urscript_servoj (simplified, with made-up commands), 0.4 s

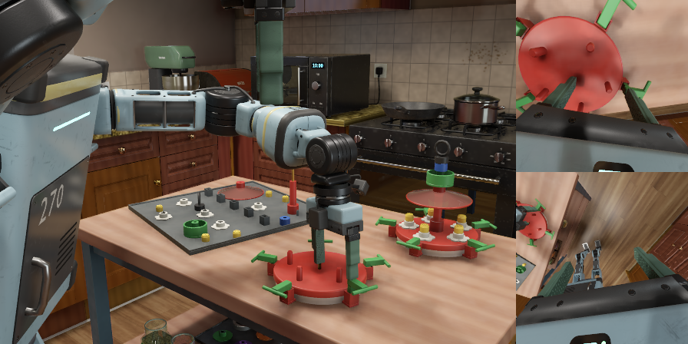R joints 140 45 -89 91 118 -115 52, 421 -265 426, 0 0 -100, 0 -100 0, 110. L joints 102 18 -98 74 91 -76 -97, 555 80 64, 4 -7 -100, 47 -88 8, 89. Torso joints 490. Base. Camera 399 -795 473, 2 97 -25, 100 -2 -2
right: servoj([2.4498, 0.7819, -1.5523, 1.5819, 2.0586, -2.0095, 0.9141])
right: rq_move(0)
left: servoj([1.7778, 0.3209, -1.7176, 1.2913, 1.5874, -1.3254, -1.6848])
left: rq_move(48)
set_torso([0.490])
set_base([0.000, 0.000, 0.0000])

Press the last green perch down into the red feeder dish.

right: servoj([2.4499, 0.7766, -1.5528, 1.5736, 2.0564, -2.0106, 0.9107])
left: servoj([1.7586, 0.2429, -1.7500, 1.1823, 1.5852, -1.3849, -1.7052])
set_torso([0.489])
set_base([0.000, 0.000, 0.0001])
